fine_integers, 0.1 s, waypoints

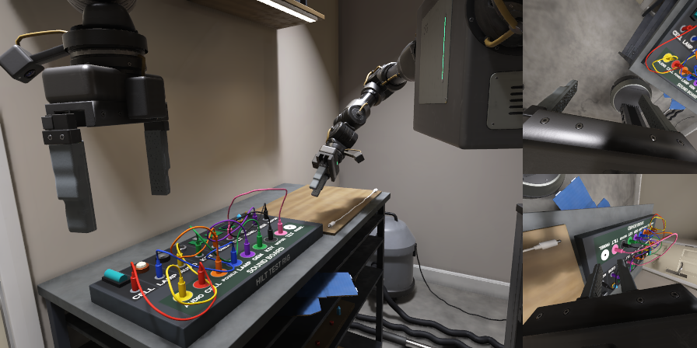R 373 -266 132, 36 67 -65, 5 68 73, 27. L 490 400 284, 0 0 -100, 0 -100 0, 110. Base. Camera 276 676 364, 26 -95 -19, -97 -25 -5
37273,-26554,13172,2753,25860,11109,2730,48995,40020,28439,31411,10,1,11000,0,0,0

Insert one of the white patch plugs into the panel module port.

36514,-27359,12717,159,25480,10670,6171,49002,40049,28436,31415,12,9,11000,0,0,1
